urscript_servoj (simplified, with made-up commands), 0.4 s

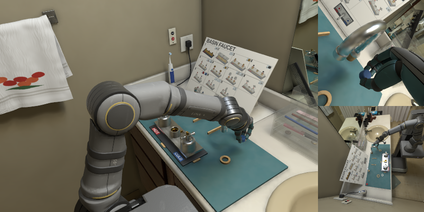R joints 71 13 -20 108 35 22 -40, 107 -491 96, 2 -9 -100, 23 -97 9, 14, tips 13 23 104, 19 51 105, 4 48 104. Torso joints 450. Base. Camera -302 -14 630, 77 -35 -54, -47 -87 -11
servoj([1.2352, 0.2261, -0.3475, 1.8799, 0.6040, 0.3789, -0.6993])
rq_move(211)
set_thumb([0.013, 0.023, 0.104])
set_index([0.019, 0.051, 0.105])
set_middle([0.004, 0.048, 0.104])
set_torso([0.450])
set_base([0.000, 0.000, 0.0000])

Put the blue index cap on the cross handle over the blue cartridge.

servoj([1.1422, -0.1238, -0.2882, 2.1310, 0.2755, 0.4281, -0.4365])
rq_move(253)
set_thumb([0.014, 0.040, 0.098])
set_index([0.018, 0.042, 0.102])
set_middle([0.004, 0.041, 0.102])
set_base([0.000, 0.000, -0.0001])
